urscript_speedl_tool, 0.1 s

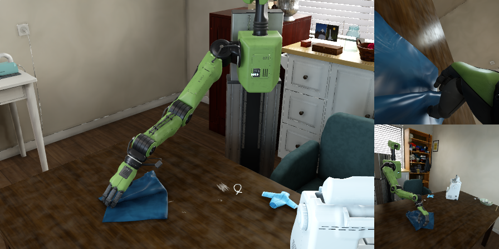R -274 835 1153, -43 89 11, -32 -4 -95, 44, tips 14 18 124, 21 77 125, 4 78 125, -12 77 122. Camera 857, -1 42 91, 100 2 0

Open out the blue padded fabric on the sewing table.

speedl(in_tool([0.001, -0.010, 0.001, 0.00, 0.00, 0.00]), a=5)
rq_move(233)
set_thumb([0.011, 0.129, -0.052])
set_index([-0.010, -0.074, -0.023])
set_middle([0.000, -0.048, -0.012])
set_ring([0.000, -0.012, 0.000])
